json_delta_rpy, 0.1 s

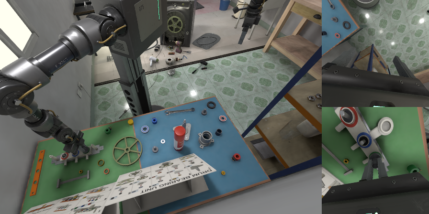R 9 -636 66, 0 0 -100, -47 88 0, 14. L 563 288 384, 0 0 -100, 0 100 0, 110. Base. Camera 589 -645 852, -34 48 -81, 86 50 -6

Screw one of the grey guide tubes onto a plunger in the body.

{"right": {"position": {"x": 0.1, "y": -0.1, "z": -0.4}, "rotation": {"roll": 0.0, "pitch": 0.0, "yaw": -11.9}, "grip": 0.00}}
